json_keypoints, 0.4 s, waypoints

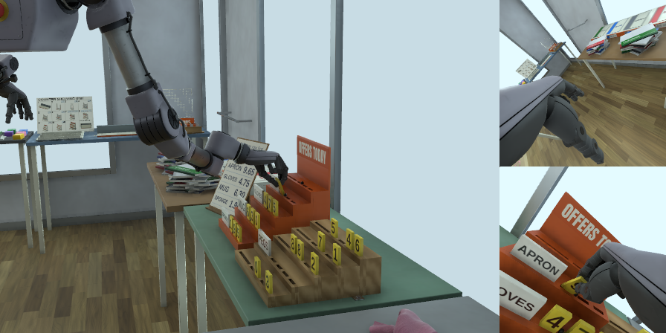R 488 -547 171, 17 -42 -89, 42 -79 45, 0, tips 15 38 124, 21 54 125, 5 54 125, -12 43 56, -28 40 50. L 593 424 346, 0 0 -100, -100 0 0, 96, tips 15 12 123, 26 -105 124, 5 -106 125, -16 -106 122, -40 -102 103. Base. Camera -1168 -868 547, 95 24 -19, 24 -97 -2
{"right": {"points": [467.6, -496.0, 278.3, 483.5, -538.6, 166.8, 492.0, -554.6, 175.9], "thumb": [14.5, 38.4, 123.7], "index": [21.0, 53.9, 125.2], "middle": [5.0, 53.5, 124.5], "ring": [-11.8, 42.8, 55.8], "little": [-27.8, 40.4, 50.5]}, "left": {"points": [592.8, 424.6, 465.9, 534.8, 424.5, 345.9, 650.8, 424.5, 345.9], "thumb": [15.0, 12.0, 123.1], "index": [25.9, -105.4, 124.4], "middle": [5.0, -106.2, 125.3], "ring": [-16.1, -106.3, 121.7], "little": [-39.7, -102.0, 103.2]}, "base": [0.0, 0.0, 0.000]}

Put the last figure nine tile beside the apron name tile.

{"right": {"points": [508.3, -523.9, 277.7, 495.7, -547.3, 160.2, 506.1, -564.0, 164.1], "thumb": [21.4, 77.5, 100.5], "index": [19.0, 30.9, 113.3], "middle": [5.0, 34.3, 112.7], "ring": [-11.7, 42.8, 55.7], "little": [-27.5, 40.1, 50.7]}, "left": {"points": [592.6, 424.6, 465.9, 534.7, 424.6, 345.9, 650.7, 424.6, 346.0]}, "base": [0.2, 0.1, 0.000]}
